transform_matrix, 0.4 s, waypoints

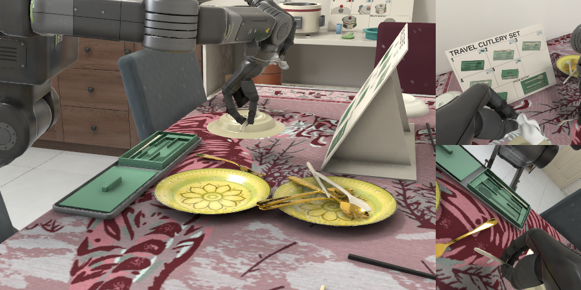R 505 -34 830, 27 -3 -96, -90 34 -27, 0, tips 15 41 123, 24 53 125, 6 54 124, -10 42 56, -22 41 51. L 579 154 954, -13 -41 -90, -95 30 0, 0, tips 16 -38 126, 25 -50 126, 7 -48 126, -10 -43 56, -22 -42 51. Base. Camera 479 -1302 1197, -3 95 -32, 100 3 -1
right matrix: -0.335 -0.902 0.271 0.505 -0.940 0.339 -0.035 -0.034 -0.060 -0.266 -0.962 0.830; gripper: 0.000; thumb: 0.015 0.041 0.123; index: 0.024 0.053 0.125; middle: 0.006 0.054 0.124; ring: -0.010 0.042 0.056; little: -0.022 0.041 0.051
left matrix: -0.276 -0.953 -0.127 0.579 -0.861 0.304 -0.407 0.154 0.427 -0.003 -0.904 0.954; gripper: 0.000; thumb: 0.016 -0.038 0.126; index: 0.025 -0.050 0.126; middle: 0.007 -0.048 0.126; ring: -0.010 -0.043 0.056; little: -0.022 -0.042 0.051
base: 0.000 0.000 0.000

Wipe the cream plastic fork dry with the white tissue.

right matrix: -0.087 -0.899 0.429 0.544 -0.996 0.092 -0.008 -0.038 -0.032 -0.428 -0.903 0.818; thumb: 0.017 0.052 0.119; index: 0.022 0.047 0.122; middle: 0.006 0.048 0.121; little: -0.021 0.041 0.052
left matrix: -0.277 -0.953 -0.126 0.579 -0.861 0.304 -0.407 0.154 0.426 -0.004 -0.905 0.954; thumb: 0.016 -0.052 0.122; index: 0.022 -0.043 0.123; middle: 0.005 -0.042 0.123; little: -0.021 -0.041 0.051
